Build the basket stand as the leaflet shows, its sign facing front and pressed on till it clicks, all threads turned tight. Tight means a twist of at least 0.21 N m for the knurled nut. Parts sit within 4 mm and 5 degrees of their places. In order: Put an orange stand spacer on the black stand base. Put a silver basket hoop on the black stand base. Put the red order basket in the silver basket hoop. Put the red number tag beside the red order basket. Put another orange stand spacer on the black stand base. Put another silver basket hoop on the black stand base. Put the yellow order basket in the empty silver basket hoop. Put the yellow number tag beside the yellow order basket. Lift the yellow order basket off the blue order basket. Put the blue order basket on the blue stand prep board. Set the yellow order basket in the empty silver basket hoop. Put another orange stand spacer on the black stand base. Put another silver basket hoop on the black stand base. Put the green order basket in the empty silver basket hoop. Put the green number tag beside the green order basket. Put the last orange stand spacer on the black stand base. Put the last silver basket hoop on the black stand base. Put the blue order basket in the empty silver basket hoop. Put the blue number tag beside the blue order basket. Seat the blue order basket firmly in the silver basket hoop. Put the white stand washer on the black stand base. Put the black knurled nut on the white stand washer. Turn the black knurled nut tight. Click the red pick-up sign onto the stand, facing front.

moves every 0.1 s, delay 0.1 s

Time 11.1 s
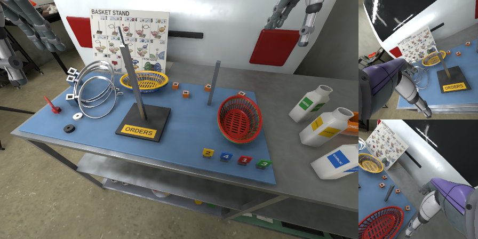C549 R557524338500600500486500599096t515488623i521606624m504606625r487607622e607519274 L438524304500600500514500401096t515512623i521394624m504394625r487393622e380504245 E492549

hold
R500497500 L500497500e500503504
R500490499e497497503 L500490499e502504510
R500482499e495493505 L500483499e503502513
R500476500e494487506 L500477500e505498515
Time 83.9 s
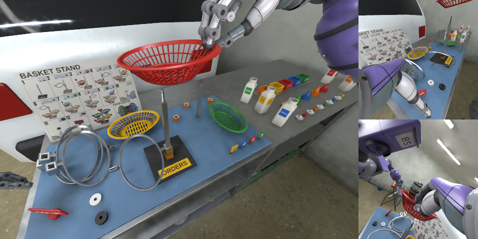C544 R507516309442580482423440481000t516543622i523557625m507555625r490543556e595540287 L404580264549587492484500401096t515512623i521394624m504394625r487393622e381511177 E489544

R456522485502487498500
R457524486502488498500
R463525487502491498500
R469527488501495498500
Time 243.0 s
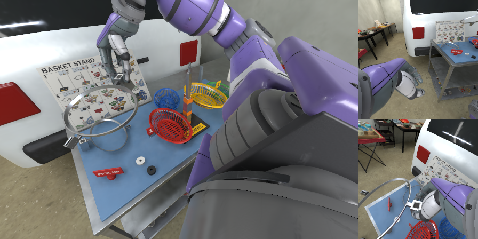C544 R458540333506594468413521545021t514526624i524562626m506563625r490543556e542525344 L415581169533587537575500433015t515468625i524439625m507438625r490460566e480522102 E431544

R539489526496512508500e536519484 Le500499500
R542488528497511509500e534522482
R544488529497510509500
R544489529496510509500
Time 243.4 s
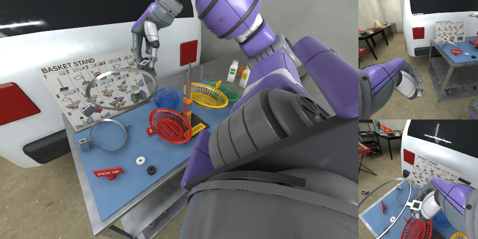C544 R474535344488592463421513559021t514526624i524562626m506563625r490543556e558533337 L415581169533587537575500433015t515468625i524439625m507438625r490460566e480522102 E431544

R544489529496511509500
R544488529496511509500e523509481
R543490528497510508500e519507483
R537496524497509507500e514508486
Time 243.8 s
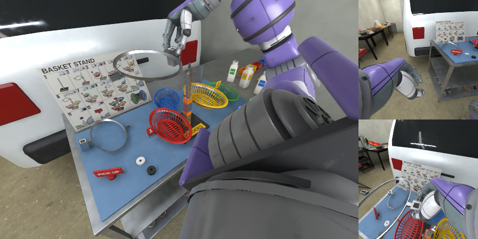C544 R493530356469587461430507571021t514526624i524562626m506563625r490543556e569539328 L415581169533587537575500433015t515468625i524439625m507438625r490460566e480522102 E431544

R526502517498507506500e509510489
R514504509
R504502503
hold
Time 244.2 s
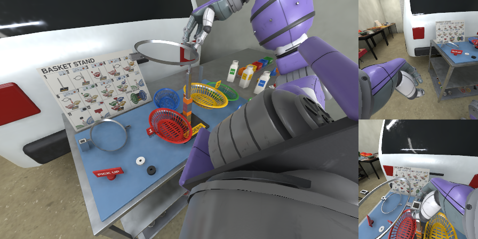C544 R505529364458583463437503578021t514526624i524562626m506563625r490543556e574543324 L415581169533587537575500433015t515468625i524439625m507438625r490460566e480522102 E431544

hold
R499504500500501499500
R499509500500502498500t504524493i497483494m500492497
R499516500500502499500
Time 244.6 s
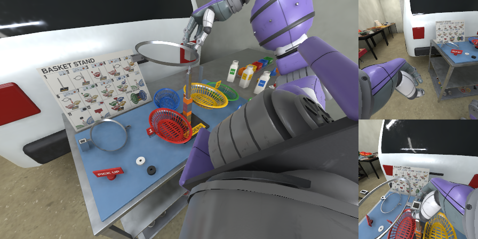C544 R505530364458583463437503578021t514526624i524562626m506563625r490543556e574543323 L415581169533587537575500433015t515468625i524439625m507438625r490460566e480522102 E431544

R500521500
R500522500
R500519500
R500516500
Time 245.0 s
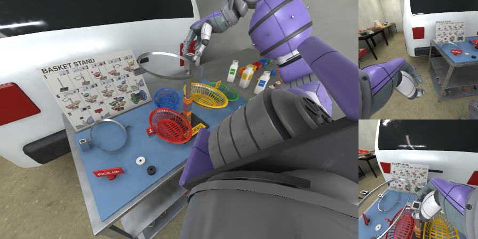C544 R504539364459583464439504579021t514525624i523561626m506562625r490543556e577546320 L415581169533587537575500433015t515468625i524439625m507438625r490460566e480522102 E431544

R500517500e502510494
R501524500e503513491
R501532501e506512487
R500538500e506514485
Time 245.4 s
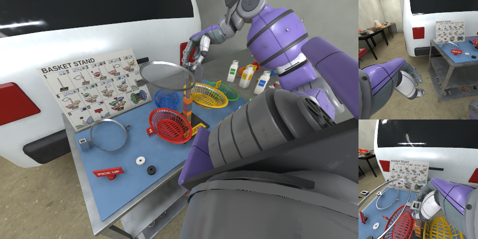C544 R505547364459583464439504579021t514525624i523561626m506563625r490543556e578550316 L415581169533587537575500433015t515468625i524439625m507438625r490460566e480522102 E431544

R500539500e507510485
R500534500e509502486
R500527500
R501518500
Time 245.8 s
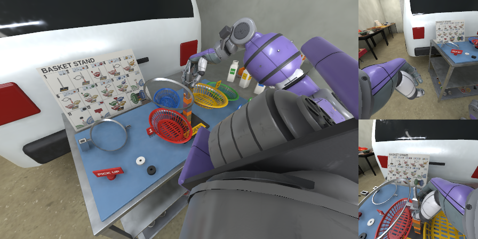C544 R505563364459583463439504579021t514525624i523561626m506562625r490543556e582553310 L415581169533587537575500433015t515468625i524439625m507438625r490460566e480522102 E431544

R500509500
hold
hold
hold
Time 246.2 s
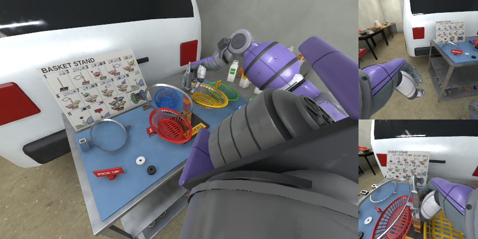C544 R505568364458583464439504579021t514525624i523561626m506562625r490543556e582554308 L415581169533587537575500433015t515468625i524439625m507438625r490460566e480522102 E431544

hold
Rt502513497i499491497m500496499
Rt499500500i500499500m500499500
Rt500499500i500501500m500501500
Rt500499500i500502500m500502500
Rt500499500i500502500m500503500
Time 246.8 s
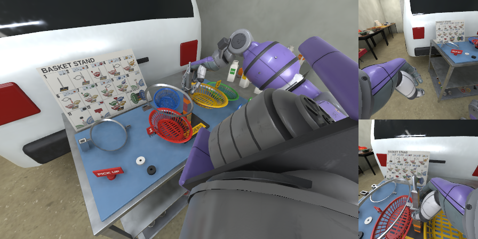C544 R505568364459583464439504579025t514523625i524563626m506563626r490543556e582554308 L415581169533587537575500433015t515468625i524439625m507438625r490460566e480522102 E431544

Rt500498500i500503500m500503500
Rt501493499i499511499m500508499r500498504
Ri500511499m500509499r500499505
Rt501497500i500508499m500507500r500499505
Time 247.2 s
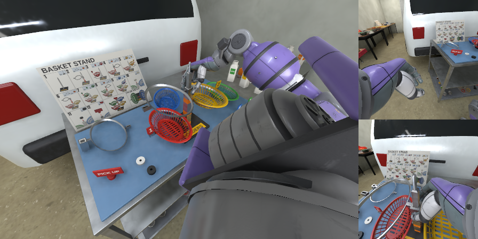C544 R505568364459583464439504579035t514519624i523569626m506569625r490542558e582554308 L415581169533587537575500433015t515468625i524439625m507438625r490460566e480522102 E431544

Rt500501500r500499505
Rr500499505
Rr500499504
Rt500501500
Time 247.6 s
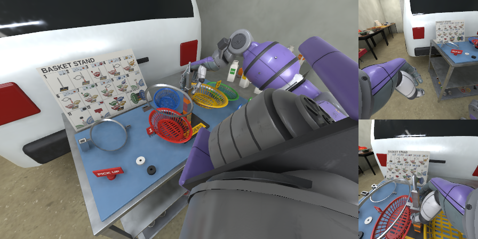C544 R505568364459583464439504579041t515518624i524575625m506574625r490541564e582554308 L415581169533587537575500433015t515468625i524439625m507438625r490460566e480522102 E431544

hold
hold
R503494503
R506487505
R508478508501499500500
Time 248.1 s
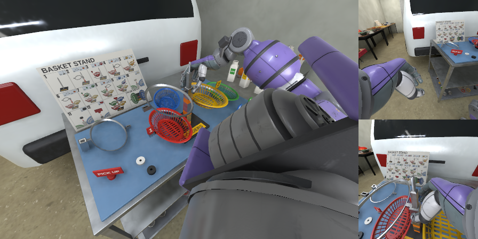C544 R505566365458583464439504579040t515519624i524575625m506574625r490541566e582554308 L415581169533587537575500433015t515468625i524439625m507438625r490460566e480522102 E431544

R509469511502497500500
R508462513503493501500e491487519
R505460512504490502500e486487524
R500459509506487501500e485485524
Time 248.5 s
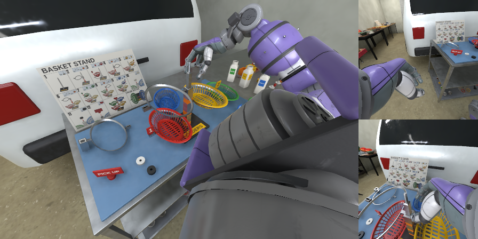C544 R509552370460584464433500574040t515519624i524575625m506574625r490541566e580549314 L415581169533587537575500433015t515468625i524439625m507438625r490460566e480522102 E431544

R496460503507486501500e484483524
R490465492506486500500e486486519
R485472481505486498500e488488515
R479479470504486497500e491490511
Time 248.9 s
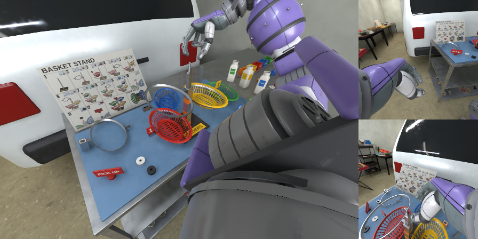C544 R508538370466587464421494561040t515519624i524575625m506574625r490541566e574543324 L415581169533587537575500433015t515468625i524439625m507438625r490460566e480522102 E431544

R475484462503487496500e493493508
R473486458503488496500e491494509
R473487457503488496500e488493511
R473488457503488496500
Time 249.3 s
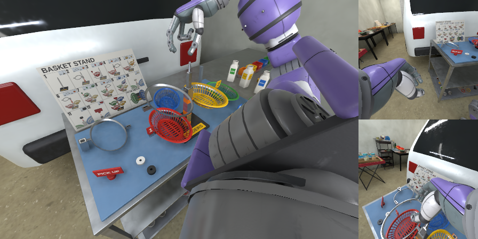C544 R496529353480591464409496541040t515519624i524575625m506574625r490541566e570539328 L415581169533587537575500433015t515468625i524439625m507438625r490460566e480522102 E431544

R472489455503488496500
R470492457502487496500
R468494460502486498500
R472498470501488500500
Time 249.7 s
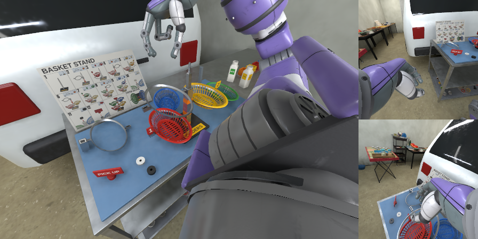C544 R484525334493594466403501523040t515519624i524575625m506574625r490541566e563534334 L415581170533587537575500433015t515468625i524439625m507438625r490460566e479522102 E431544

R479501480500491501500
R489502490500495501500
R497501497
R500500500
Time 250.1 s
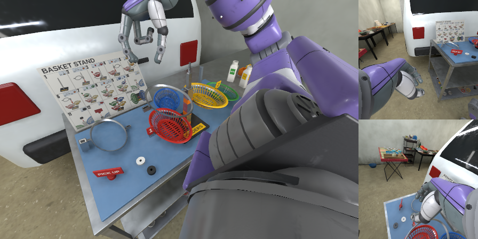C544 R477525326496594467401500512040t515519624i524575625m506574625r490541566e557531338 L415581169533587537575500433015t515468625i524439625m507438625r490460566e480522102 E431544

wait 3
B499499499
B496495496
B492489492
B488484488
